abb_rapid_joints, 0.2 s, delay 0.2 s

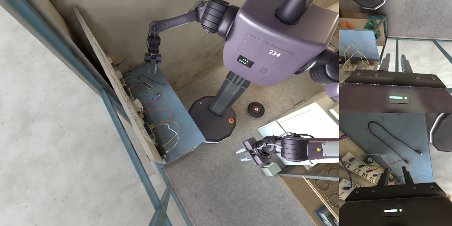R joints -50 23 55 94 -66 -8 -11, 193 -537 150, 49 12 -86, -60 77 -23, 35. L joints 63 66 -77 126 -70 -24 114, 406 197 284, 26 -14 -96, 48 88 0, 30. Torso joints 935. Base. Camera 632 -44 1125, -24 -21 -95, -56 83 -4
T_ROB_R: MoveAbsJ [-50.1,23.4,55.3,93.8,-66.1,-8.3,-11.3], vmax, fine, tool0;
T_ROB_R: g_MoveTo 35.1;
T_ROB_L: MoveAbsJ [62.7,65.7,-77.1,126.2,-70.4,-23.9,114.5], vmax, fine, tool0;
T_ROB_L: g_MoveTo 29.8;
Set_torso [935.3];
Set_base [0.0,0.0,0.0];

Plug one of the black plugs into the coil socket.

T_ROB_R: MoveAbsJ [-44.5,40.9,34.5,75.6,-72.3,0.4,-26.1], vmax, fine, tool0;
T_ROB_L: MoveAbsJ [62.8,65.8,-77.1,126.3,-70.5,-23.8,114.6], vmax, fine, tool0;
Set_torso [934.5];
Set_base [0.1,0.0,0.0];
